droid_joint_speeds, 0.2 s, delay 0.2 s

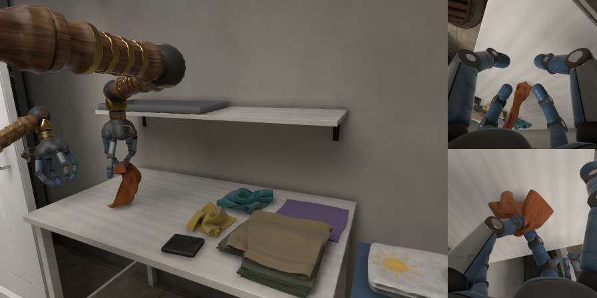R joints 7 83 -98 77 85 -76 -44, 710 138 206, 3 7 -100, -43 90 6, 3, tips 0 -9 180, 115 0 177, -1 14 180, -115 0 177. L joints 61 35 -51 91 53 -115 -94, 626 413 124, -7 -37 -93, 16 91 -38, 60, tips 0 39 179, 40 0 179, 0 -40 179, -39 0 179. Torso joints 433. Base. Camera -96 -759 545, 85 46 -25, 47 -88 -3

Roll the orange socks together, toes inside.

[0.11, -0.01, -0.14, 0.18, -0.06, 0.10, 0.05, 1.00, 0.000, 0.000, 0.000, 0.000, 0.000, 0.000, 0.000, 0.000, 0.000, 0.000, 0.000, 0.000, 0.00, 0.00, 0.00, 0.00, 0.00, 0.00, 0.00, 0.69, 0.000, 0.000, 0.000, 0.000, 0.000, 0.000, 0.000, 0.000, 0.000, 0.000, 0.000, 0.000, 0.001, 0.000, 0.000, 0.00]
